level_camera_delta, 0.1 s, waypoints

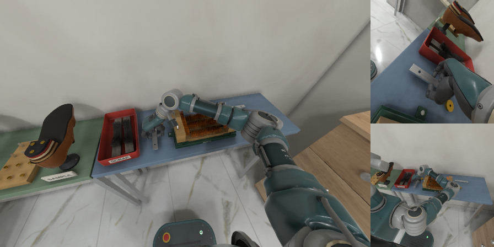R -146 484 342, 0 100 -1, -97 0 -23, 9, tips 18 30 106, 18 63 108, 6 45 63, -10 42 56, -22 42 51. Base. Camera 1298, 0 75 66, 100 0 0

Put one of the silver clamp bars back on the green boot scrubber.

R539416513501500500491t500503497i501492497m500500500r500502499l500500500 B500500500
